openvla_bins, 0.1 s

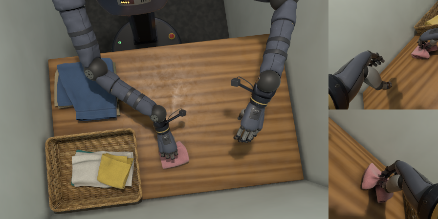R 40 188 1100, 11 45 89, 29 84 -46, 7, tips 14 39 123, 21 60 126, 4 62 126, -13 55 121, -28 56 109. L 290 71 929, -8 39 92, 24 -88 40, 69, tips 15 -5 124, 21 -89 125, 4 -89 125, -13 -89 122, -28 -91 109. Base. Camera 1169, 0 -10 -100

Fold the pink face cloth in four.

128 129 130 134 126 128 0 128 128 128 128 128 128 128 128 128 128 128 128 128 128 128 128 128 128 128 128 128 185 128 128 128 128 128 128 128 128 128 128 128 128 128 128 128 128 128 128
